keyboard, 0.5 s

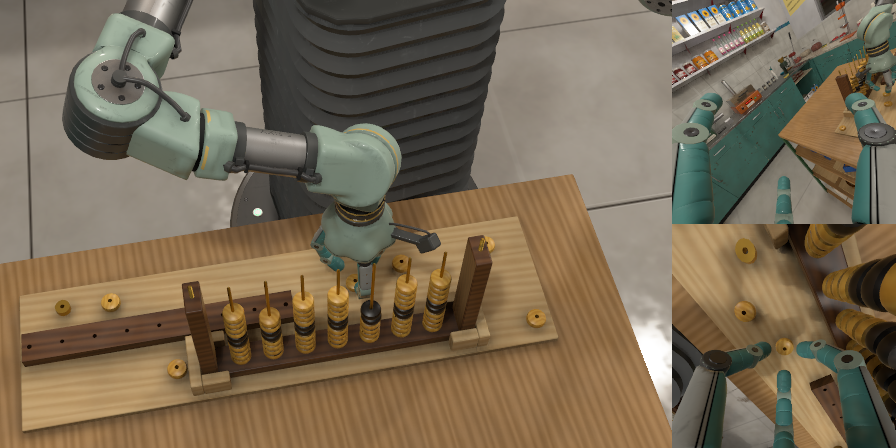R 31 1138 642, 0 100 0, -76 0 -65, 34, tips 0 -25 147, 22 12 146, -22 13 147. L 510 873 779, -49 7 -87, -87 4 49, 142, tips 0 82 147, 71 -41 147, -71 -41 147. Camera 2013, 0 85 53, 100 0 0

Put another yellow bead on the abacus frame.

R> f26
